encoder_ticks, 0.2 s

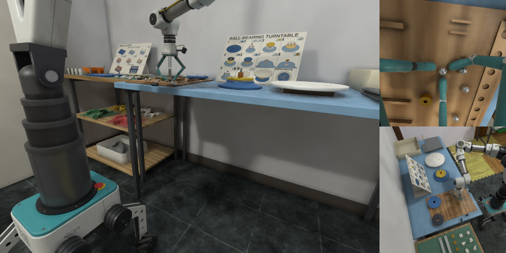R joints 102 37 -107 119 86 -76 -74, 536 -86 771, 0 0 -100, -91 41 0, 28, tips 0 -21 167, 18 10 168, -17 10 167. Torso joints 248. Base. Camera -245 -678 879, 81 49 -33, 52 -85 2
3210,2471,834,3401,3030,1181,1202,28,0,-21,167,18,10,168,-17,10,167,248,0,0,2048

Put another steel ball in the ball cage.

3211,2471,834,3401,3030,1181,1202,18,0,-16,167,13,8,168,-13,7,167,248,0,0,2048
